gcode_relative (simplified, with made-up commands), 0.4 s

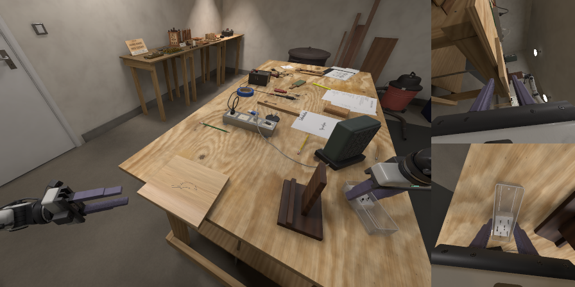R 453 -428 32, 30 -2 -95, 6 100 0, 53. L 465 288 14, 26 -97 -2, -5 -3 100, 48. Base. Head 0 39. Camera 156 0 471, 78 0 -63, 0 -100 0

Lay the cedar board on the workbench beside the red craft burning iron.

T1 G91 G1 X0.0 Y0.0 Z1.2 A0.0 B0.0 C0.0 S49.6
T2 G91 G1 X-2.0 Y-0.4 Z-2.7 A-1.4 B1.8 C-0.5 S48.2
